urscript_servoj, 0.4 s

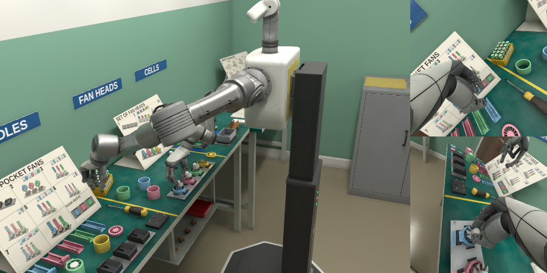R joints 54 11 -93 108 19 -65 64, 392 205 67, -3 0 -100, 56 83 -2, 13, tips 16 35 134, 26 63 135, 6 65 134, -11 47 60. L joints 30 91 -58 111 62 -27 31, 571 502 169, 0 0 -100, -97 26 0, 22, tips 15 -32 134, 26 -69 135, 7 -70 135, -11 -44 71. Torso joints 820. Base. Camera -268 1404 863, 37 -84 -40, -92 -39 -4
servoj([0.9505, 0.1946, -1.6200, 1.8899, 0.3272, -1.1406, 1.1176]) # right
rq_move(223) # right
set_thumb([0.016, 0.035, 0.134]) # right
set_index([0.026, 0.063, 0.135]) # right
set_middle([0.006, 0.065, 0.134]) # right
set_ring([-0.011, 0.047, 0.060]) # right
servoj([0.5267, 1.5862, -1.0093, 1.9342, 1.0736, -0.4748, 0.5342]) # left
rq_move(202) # left
set_thumb([0.015, -0.032, 0.134]) # left
set_index([0.026, -0.069, 0.135]) # left
set_middle([0.007, -0.070, 0.135]) # left
set_ring([-0.011, -0.044, 0.071]) # left
set_torso([0.820])
set_base([0.000, 0.000, 0.0000])

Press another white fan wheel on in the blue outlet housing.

servoj([0.9696, 0.2101, -1.5957, 1.9364, 0.3522, -1.1796, 1.1210]) # right
rq_move(203) # right
set_thumb([0.015, 0.032, 0.134]) # right
set_index([0.026, 0.069, 0.136]) # right
set_middle([0.006, 0.068, 0.134]) # right
set_ring([-0.011, 0.046, 0.062]) # right
servoj([0.5257, 1.5863, -1.0090, 1.9346, 1.0720, -0.4745, 0.5354]) # left
set_index([0.026, -0.070, 0.135]) # left
set_middle([0.007, -0.069, 0.135]) # left
set_base([0.000, 0.000, 0.0002])
